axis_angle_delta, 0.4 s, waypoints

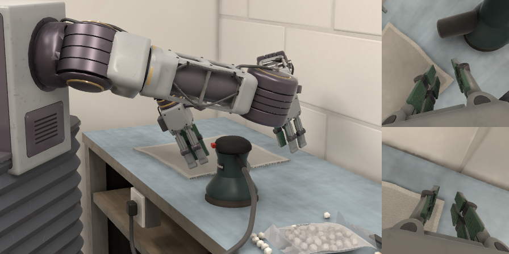R 719 -502 60, 34 -17 -92, -64 -77 -9, 38. L 486 -308 63, 18 -38 -91, -96 -27 -8, 39. Camera -965 -812 518, 91 33 -24, 34 -94 0

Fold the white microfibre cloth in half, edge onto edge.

right position: 0.3 0.0 -3.4
left position: -0.2 -0.2 -3.4
